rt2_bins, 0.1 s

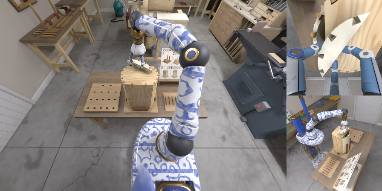R 550 182 412, -1 0 -100, -88 48 1, 49, tips 0 -41 147, 24 16 145, -24 16 145. Base. Head 0 58. Camera 9 151 860, 53 0 -85, 0 -100 0

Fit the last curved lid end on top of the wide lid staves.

0 137 126 127 128 128 153 193 128 128 128 129 128 128 128 128 128 128 128 128 128 128
